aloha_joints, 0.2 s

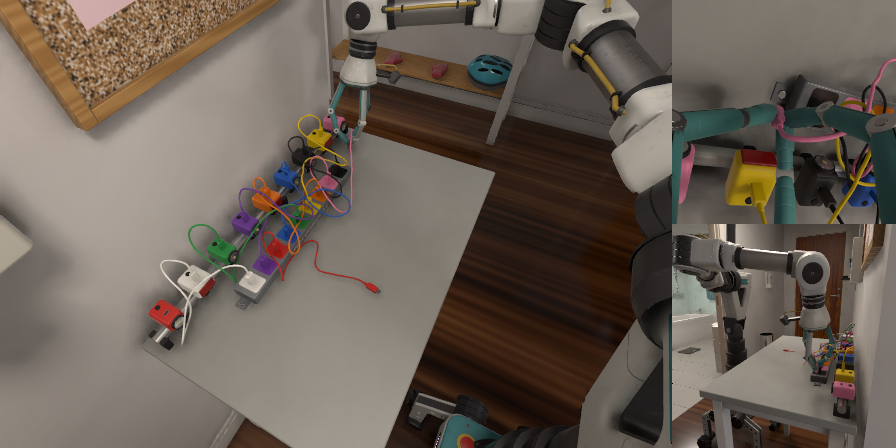R joints 113 63 -114 80 115 -78 -67, 620 -454 79, 2 29 -96, 18 94 29, 1, tips 0 -12 197, 3 3 195, -3 3 195. Torso joints 281. Base. Camera 277 201 681, 32 -53 -79, -88 -47 -4
[1.974, 1.094, -1.990, 1.395, 2.012, -1.361, -1.167, 0.01, 0.000, -0.012, 0.197, 0.003, 0.003, 0.195, -0.003, 0.003, 0.195, 0.281, 0.000, 0.000, 0.000]

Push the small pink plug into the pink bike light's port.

[2.043, 1.123, -2.038, 1.428, 1.993, -1.332, -0.965, 0.19, 0.000, 0.015, 0.185, -0.024, -0.013, 0.179, 0.024, -0.013, 0.179, 0.279, 0.000, 0.000, 0.000]
